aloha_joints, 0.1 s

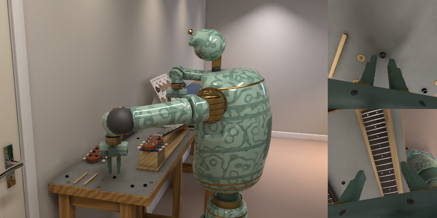R joints 113 96 -99 119 -129 119 -106, 339 -470 162, 0 0 -100, -100 1 0, 70. L joints 93 40 -103 107 108 -90 19, 456 174 35, 1 0 -100, -97 -25 0, 23. Torso joints 324. Base. Camera -90 1447 606, 25 -94 -22, -97 -26 1
[1.631, 0.699, -1.805, 1.860, 1.893, -1.568, 0.334, 0.21, 1.966, 1.674, -1.723, 2.075, -2.245, 2.075, -1.857, 0.63, 0.324, 0.000, 0.000, 0.000]

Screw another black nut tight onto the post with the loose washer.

[1.602, 0.687, -1.807, 1.840, 1.862, -1.549, 0.317, 0.21, 1.966, 1.674, -1.723, 2.075, -2.245, 2.076, -1.857, 0.63, 0.324, 0.000, 0.000, 0.000]
